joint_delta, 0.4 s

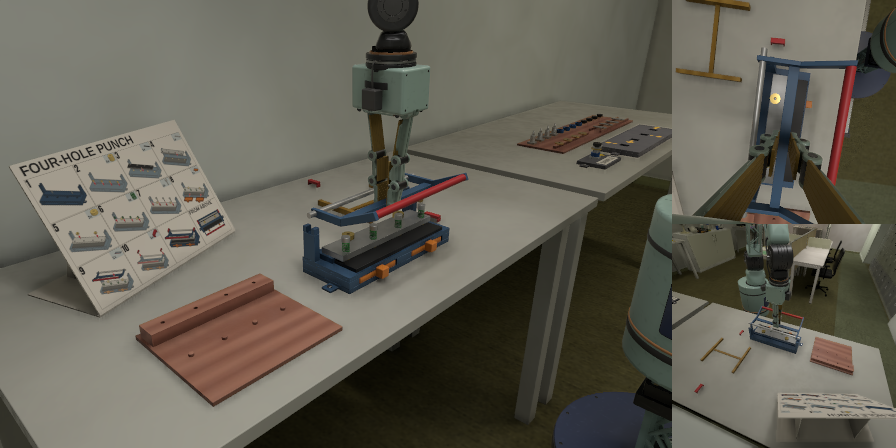R joints 51 28 116 -1 36 130, 445 -510 142, -1 0 -100, 0 100 0, 18. Torso joints 37. Base. Camera 1211 103 486, -66 -65 -39, -70 71 0

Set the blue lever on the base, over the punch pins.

R502503506505487496492 B500500500
